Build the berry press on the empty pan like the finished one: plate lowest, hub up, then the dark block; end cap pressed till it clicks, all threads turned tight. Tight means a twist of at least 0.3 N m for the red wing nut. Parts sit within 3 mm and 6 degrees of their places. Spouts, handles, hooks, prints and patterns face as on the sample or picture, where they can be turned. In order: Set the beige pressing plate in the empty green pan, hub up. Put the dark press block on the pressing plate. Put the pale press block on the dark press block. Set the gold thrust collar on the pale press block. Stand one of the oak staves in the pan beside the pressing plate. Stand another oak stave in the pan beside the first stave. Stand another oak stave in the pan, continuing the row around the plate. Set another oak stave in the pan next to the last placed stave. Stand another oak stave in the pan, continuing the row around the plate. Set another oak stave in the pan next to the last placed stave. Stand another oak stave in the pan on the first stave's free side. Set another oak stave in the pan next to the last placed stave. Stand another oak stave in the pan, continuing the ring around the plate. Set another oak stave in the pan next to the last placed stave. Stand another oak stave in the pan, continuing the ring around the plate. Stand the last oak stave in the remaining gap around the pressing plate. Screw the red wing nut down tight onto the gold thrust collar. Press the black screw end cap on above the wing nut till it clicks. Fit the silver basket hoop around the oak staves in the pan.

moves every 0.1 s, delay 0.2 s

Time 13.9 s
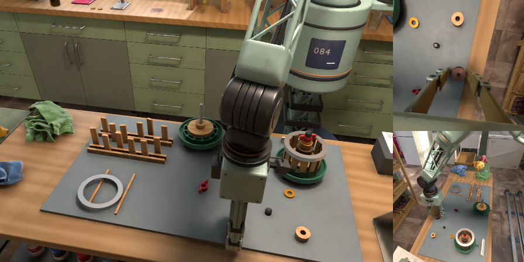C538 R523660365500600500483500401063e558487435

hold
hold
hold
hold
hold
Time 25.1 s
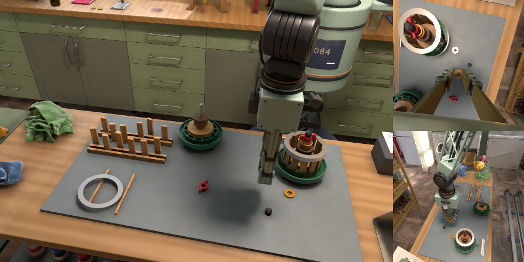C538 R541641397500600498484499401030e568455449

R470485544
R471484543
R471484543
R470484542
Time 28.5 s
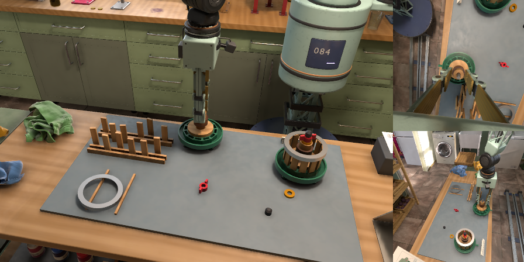C538 R503639453500600500483500401044e535445483

R500486500
R500473500500499500500
R501465499500497500504
R506466494500495500500
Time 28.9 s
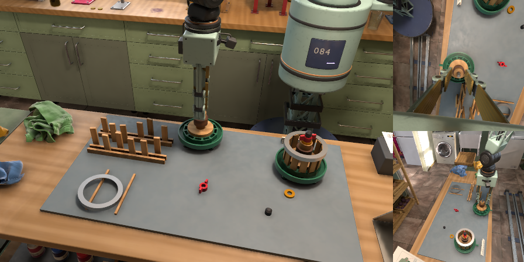C538 R503636453500600500483500401044e536443485

R514476487500492500500
R525491476501490499500
R534499467501489499500
R538505462501488500500
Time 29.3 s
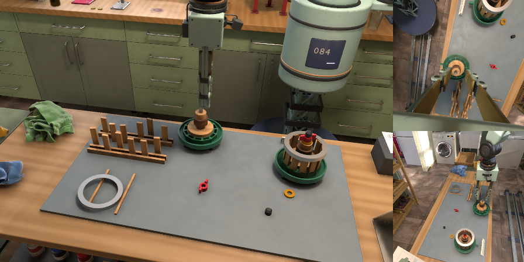C538 R507623449500600499493499400048e544433489

R540506461500488500500
R541505461499488499500
R540505460499488499500
R540505461499488499500
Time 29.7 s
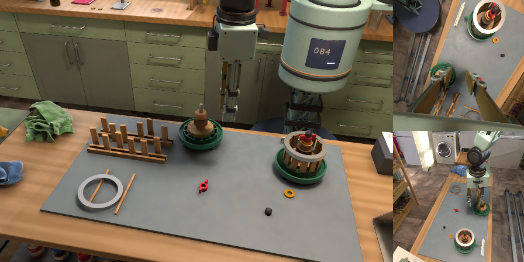C538 R523624434499600501509501400048e555435478

R541505461499488499500
R541506461499488499500
R541505460498488499500
R540505461498488498500
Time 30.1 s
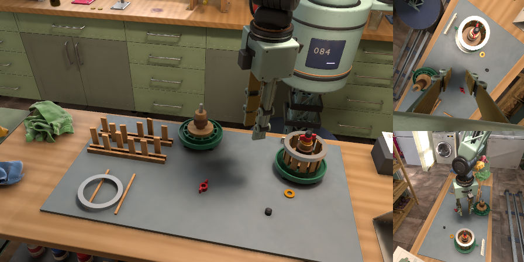C538 R540626418499600502527502404048e566437467

R539506462498487498500
R533511468499488499500
R526517475499489499500
R515531486498490499500
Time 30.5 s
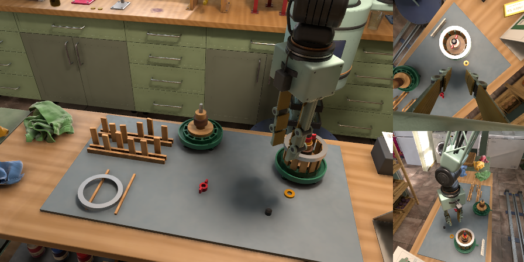C538 R556629402499600501544501410048e578441457

R505545494498489499500
R500553500498489499500
R499551500499490499500
R500541501499493499500
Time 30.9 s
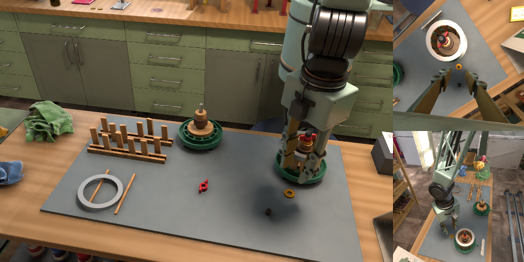C538 R561640396499600501556502417048e581451447

R500530500499495500500
R499519501
R500511500
hold
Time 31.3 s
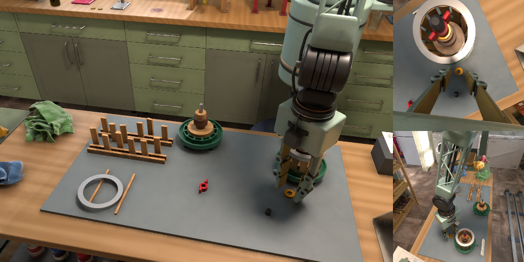C538 R561659397500600501565501424048e577465439

R500500500499500500500
hold
hold
R500500500500500500472
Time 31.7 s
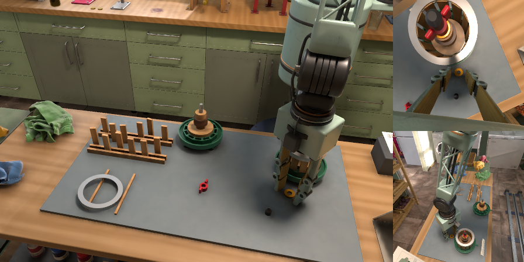C538 R561661397500600500565500424048e577467438

hold
hold
hold
hold
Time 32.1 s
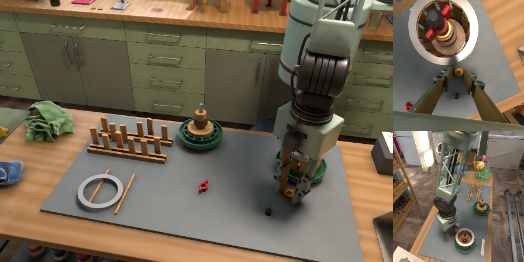C538 R561661397500600500565500424032e577467438

hold
hold
R500500500500500500490
R500499500
R500494500500501500500
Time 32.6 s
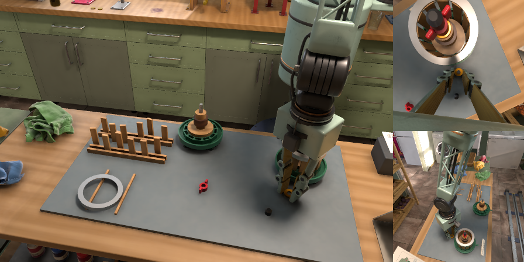C538 R561661397500600500565500424026e577467438

R500486500500503500500
R499472501500506500500
R496462504500510500500
R486457513501513499500
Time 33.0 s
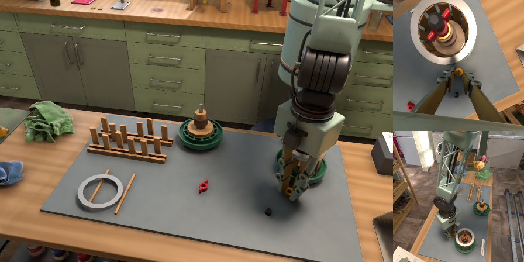C538 R561658397500600500564500423026e577464439

R476462523501515499500
R466472532501515499500
R462480537501514500500
R460485538501513500500
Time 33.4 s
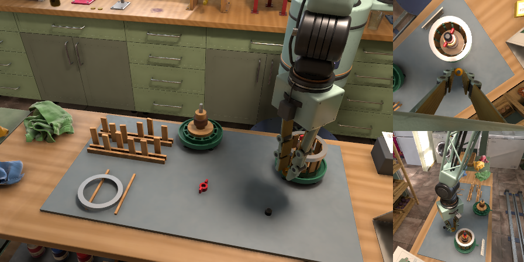C538 R556642401500600499550499413026e576451449

R460486538502514500500
R460486538502514500500
R459487538502513501500
R459486539501513501500
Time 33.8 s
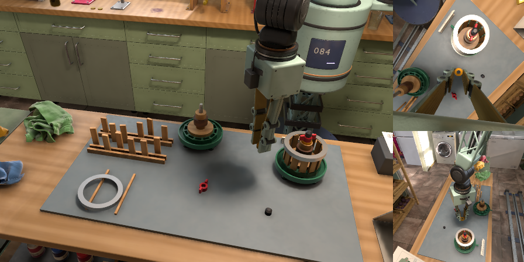C538 R540634417501600499531498405026e564443462

R460485539501513501500
R460486539502513501500
R460486538502514501500
R461486537502513501500
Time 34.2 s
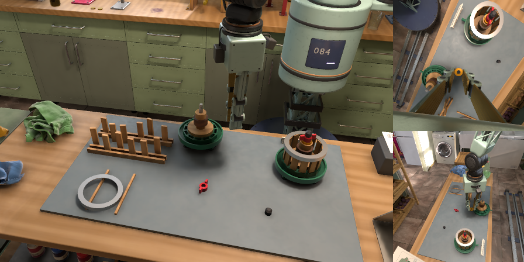C538 R523629433501600498512498401025e554438475

R464488534502512501500
R471496527502510501500
R480504518502509501500
R490509509501506501500
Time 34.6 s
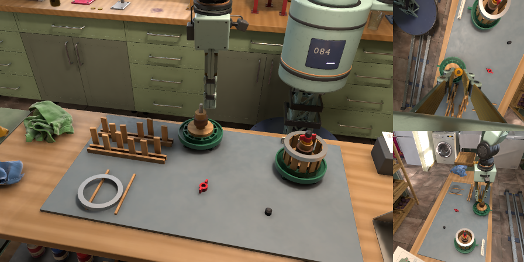C538 R508623448501600499493499400026e545433488

R497508503501503501500
hold
R500502499
hold
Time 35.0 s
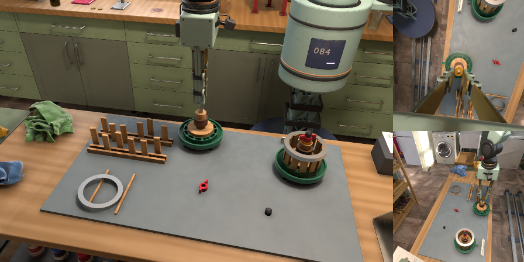C538 R502625453501600500484500401025e541435490

hold
hold
hold
R500503500
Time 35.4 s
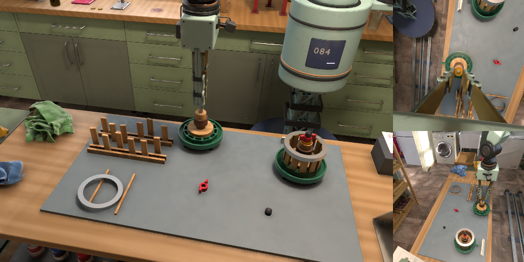C538 R502625453500600500484500401026e541435489

R500507500
R500510500
R500512500
R500514500499500501500
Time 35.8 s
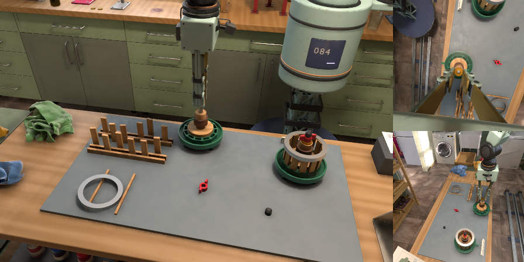C538 R502627453501600500484500401026e540436489

R500515500
R500512500
R500508500500500500513
hold
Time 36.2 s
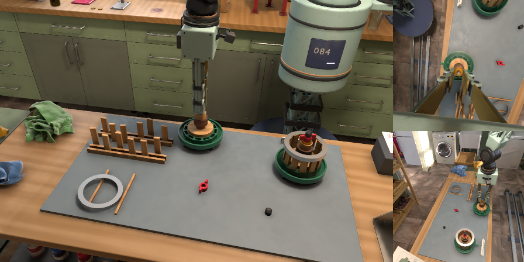C538 R502633453500600500484500401025e537440486

R500502500
R500501500
hold
hold
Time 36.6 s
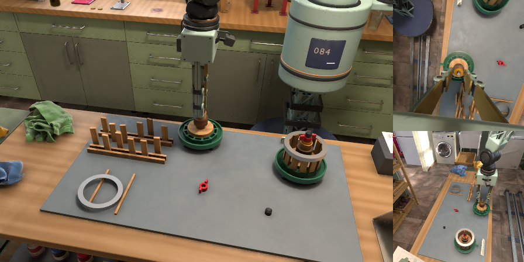C538 R502635453500600500484500401039e536442486

R500494500
R500487500
R498476500
R495471499500501500484
R485476497
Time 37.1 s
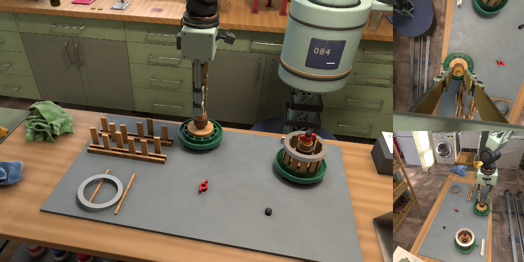C538 R502632453500600500484500401039e538440487

R474488494
R462505490501501499500
R456516490
R456527490500502500500
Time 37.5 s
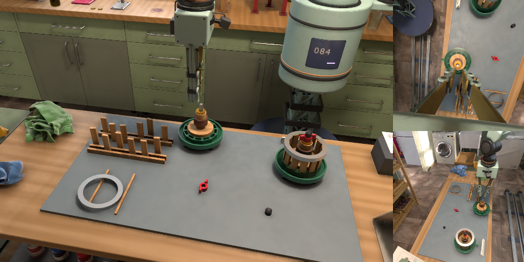C538 R498623452499600499483499401023e539435491

R462533492
R475536494499501502500
R487537497
R496532499
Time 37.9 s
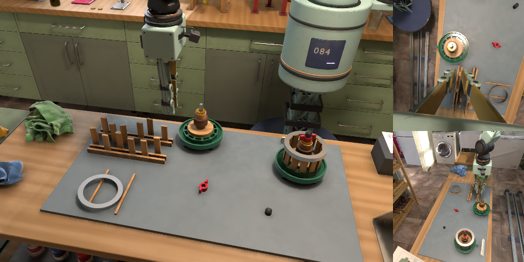C538 R479632448502600501481501402023e527448488

R499525500
R501516501
R500509500
hold
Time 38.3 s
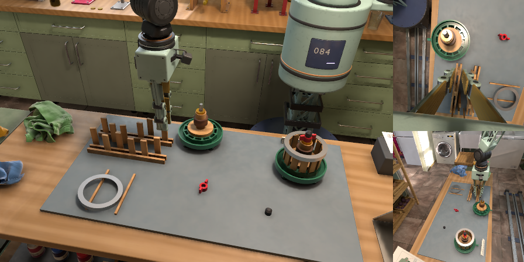C538 R476645447501600501480501402023e521458484

R500502499
hold
hold
R500500500500500500477
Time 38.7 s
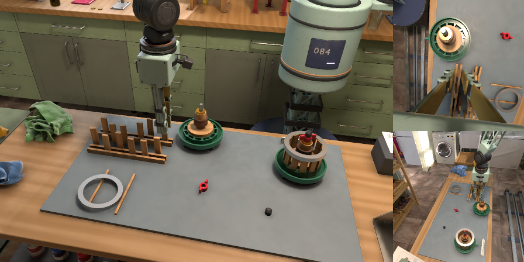C538 R476648447500600500480500402023e520460483

hold
hold
hold
hold
hold
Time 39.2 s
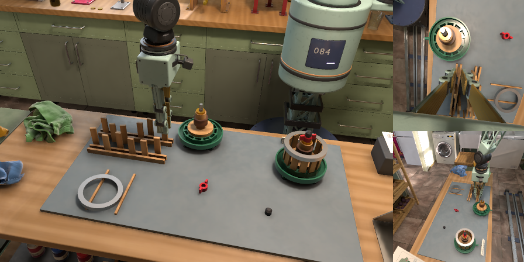C538 R476648447500600500480500402011e520460483

hold
hold
R500499500
R500494500
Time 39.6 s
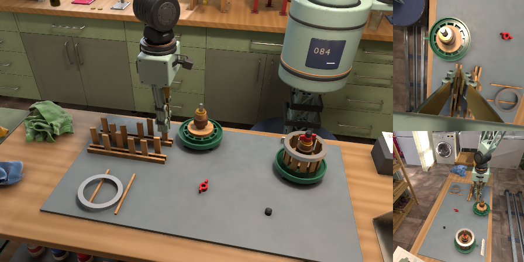C538 R476648447500600500480500402005e520460483

R500489501500501500500
R500488500500502500500
R500489500500503500500
R500489500500508500500
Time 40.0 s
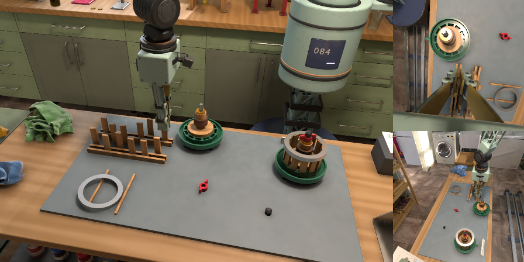C538 R476646447500600500480500402005e521458484

R500487500500513500500
R500486500500516500500
R502485501501518499500
R506486503501520499500
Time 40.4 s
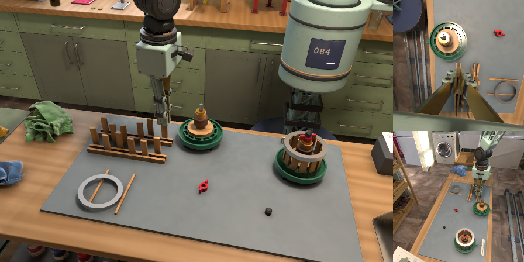C538 R476641447500600499469499405005e523455486

R509489504500520500500
R512491505500520500500
R513491506500520500500
R514491507501520499500
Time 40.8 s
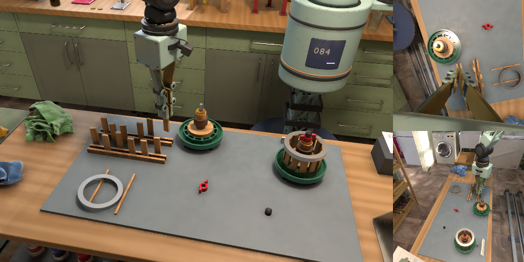C538 R478635448500600500444500417005e526450488

R514492507501519499500
R513492506500519499500
R513491506500520499500
R513491506500520499500
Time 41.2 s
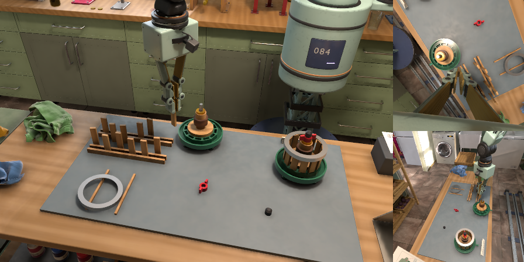C538 R484632451500600500423500437005e530445489

R513492506501520499500
R512494506501520500500
R511498505501520500500
R506506503500519500500
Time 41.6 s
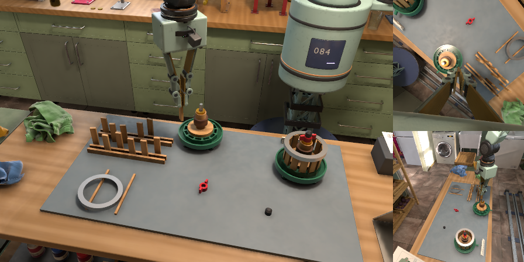C538 R488628453500600500409500458005e533440491

R502513501500519499500
R500517500500519499500
R500516500500518500500
R500512500500515500500
